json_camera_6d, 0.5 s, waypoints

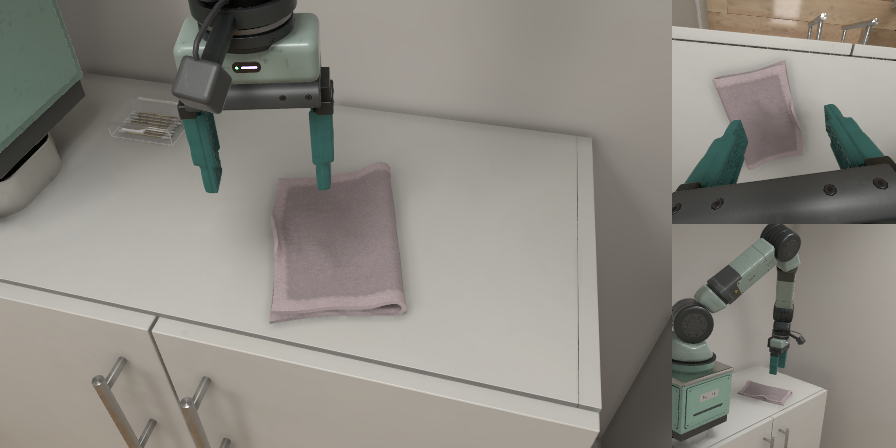R -56 -44 496, 3 72 70, -100 3 2, 80. Camera 1260, -3 -72 -70
{"arm": {"position": [-0.056, -0.044, 0.496], "rotation": [0.003, 0.697, -0.718, -0.999, 0.026, 0.021], "gripper": 0.080}}

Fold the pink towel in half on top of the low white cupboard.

{"done": true}
